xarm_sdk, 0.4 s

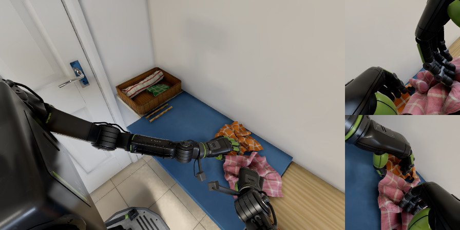R 493 -221 30, 15 6 -99, 91 37 16, 41, tips 15 19 124, 21 75 125, 4 75 125, -13 75 121, -28 78 109. L 571 -132 34, 55 -29 -79, -69 37 -62, 36, tips 15 -21 125, 21 -72 125, 4 -72 125, -12 -73 122, -28 -75 110. Base. Camera 162 -265 669, 44 54 -72, 75 -66 -4
right.set_servo_cartesian([493.1, -221.3, 29.9, 170.6, -0.1, 112.3])
right.set_gripper_position(365)
right.move_thumb(15.0, 18.9, 124.0)
right.move_index(21.1, 75.3, 125.0)
right.move_middle(3.7, 75.0, 125.3)
right.move_ring(-13.0, 75.2, 121.2)
right.move_little(-27.9, 77.9, 109.1)
left.set_servo_cartesian([571.0, -131.9, 34.1, -141.8, 0.3, -118.0])
left.set_gripper_position(317)
left.move_thumb(15.1, -21.5, 124.7)
left.move_index(21.1, -72.4, 125.1)
left.move_middle(4.0, -72.1, 125.1)
left.move_ring(-12.2, -72.8, 121.9)
left.move_little(-27.6, -74.8, 109.5)
base.move(0.0, 0.0, 0.0)

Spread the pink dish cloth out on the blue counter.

right.set_servo_cartesian([491.4, -222.2, 30.7, 165.4, 0.0, 112.3])
right.set_gripper_position(367)
right.move_thumb(15.1, 18.7, 124.0)
right.move_index(21.1, 74.9, 125.0)
right.move_middle(3.8, 74.7, 124.6)
right.move_little(-27.8, 77.3, 109.0)
left.set_servo_cartesian([571.0, -131.8, 34.0, -141.9, 0.3, -118.0])
left.set_gripper_position(187)
left.move_thumb(15.2, -29.0, 124.1)
left.move_index(21.1, -65.1, 125.1)
left.move_middle(4.0, -63.0, 125.1)
left.move_ring(-12.2, -61.9, 122.0)
left.move_little(-27.5, -66.6, 109.5)
